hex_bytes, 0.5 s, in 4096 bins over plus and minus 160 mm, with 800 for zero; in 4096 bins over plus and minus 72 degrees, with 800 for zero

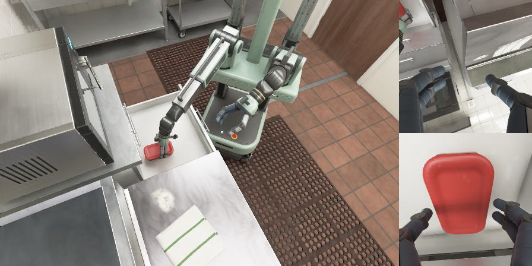R -177 1153 560, -25 96 -10, 35 -1 -94, 98, tips 0 -63 145, 12 52 146, -12 52 146. L 133 704 444, -69 50 -52, 39 -35 -85, 65, tips 0 42 146, 12 -41 147, -12 -41 147. Camera 1239, 4 86 50, 100 -5 0

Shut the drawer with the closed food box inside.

D049C149C7DD7478761758007F080E80088C81480087B8068008008008008008007A3800800800800800800800800800
